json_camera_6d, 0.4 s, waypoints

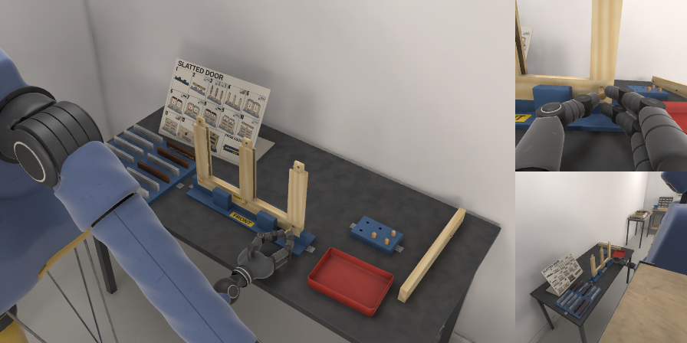R 78 200 1763, 63 -51 59, 78 40 -48, 2, tips 0 -13 176, 15 14 178, -15 7 176. Base. Camera 1331, 0 -77 -64
{"arm": {"position": [0.078, 0.200, 1.763], "rotation": [-0.009, -0.761, -0.649, 0.778, 0.403, -0.483], "gripper": 0.002, "thumb": [0.000, -0.013, 0.176], "index": [0.015, 0.014, 0.178], "middle": [-0.015, 0.007, 0.176]}, "base": [0.000, 0.000, 0.000]}

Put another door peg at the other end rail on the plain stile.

{"arm": {"position": [0.080, 0.198, 1.767], "rotation": [-0.021, -0.753, -0.658, 0.755, 0.419, -0.504], "gripper": 0.000, "thumb": [0.000, -0.009, 0.174], "index": [0.015, 0.007, 0.175], "middle": [-0.015, 0.008, 0.177]}, "base": [0.000, 0.000, 0.000]}
